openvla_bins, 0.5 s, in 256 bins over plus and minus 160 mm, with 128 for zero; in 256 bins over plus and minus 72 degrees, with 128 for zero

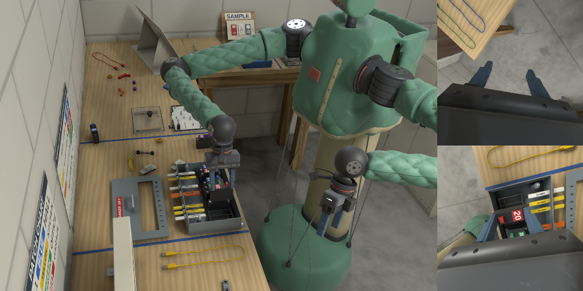R 12 136 1460, 1 92 38, -98 9 -20, 55. L 312 233 1220, -20 91 36, 68 -13 72, 73. Base. Camera 1137, 5 -80 -60

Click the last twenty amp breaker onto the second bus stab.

126 156 149 127 128 128 109 128 128 128 128 128 128 168 128 128 128
